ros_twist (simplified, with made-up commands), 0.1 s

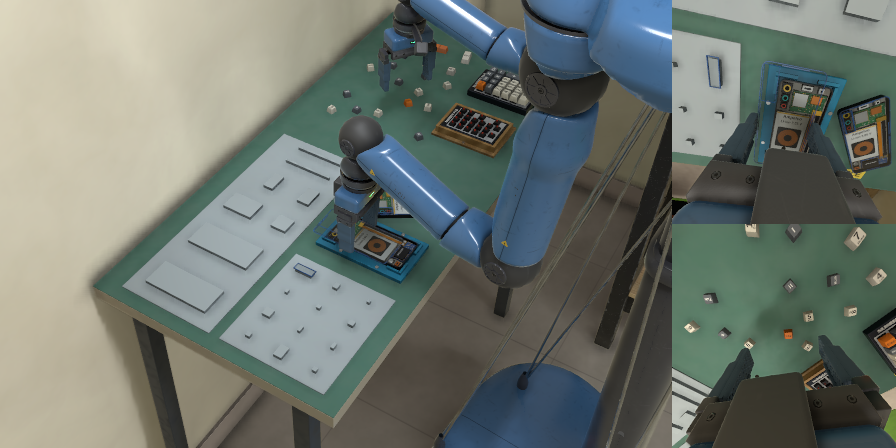R 589 -235 967, 0 0 -100, -50 -87 0, 94. L 412 189 943, 0 0 -100, 7 -100 0, 72. Base. Camera -253 1144 2128, 42 -57 -71, -80 -60 0

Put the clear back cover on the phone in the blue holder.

right_twist: {linear: {x: 0.000, y: 0.000, z: 0.000}, angular: {x: 0.00, y: 0.00, z: 0.00}}
right_gripper: {position: 0.094}
left_twist: {linear: {x: -0.037, y: -0.054, z: -0.033}, angular: {x: 0.00, y: 0.00, z: 0.00}}
left_gripper: {position: 0.067}
cmd_vel: {linear: {x: 0.000, y: 0.000}, angular: {z: 0.00}}
